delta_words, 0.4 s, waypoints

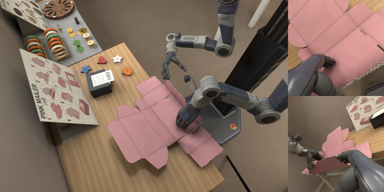R 144 778 571, 48 21 -85, -85 -14 -51, 96, tips 15 -12 123, 21 106 124, 4 107 125, -13 107 121, -28 104 102. L 176 797 329, 25 96 16, 79 -29 54, 96, tips 15 11 123, 21 -105 124, 4 -106 125, -12 -107 121, -28 -104 102. Base. Camera 832, -4 87 48, 100 5 0

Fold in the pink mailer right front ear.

R left 1 down 1 near 1 tipaway 0t500500500i501501500r500499500 L right 6 down 16 away 3 tipaway 2 tipright 3t500498500i500500500m501491499r500500500l500501501 B500500500
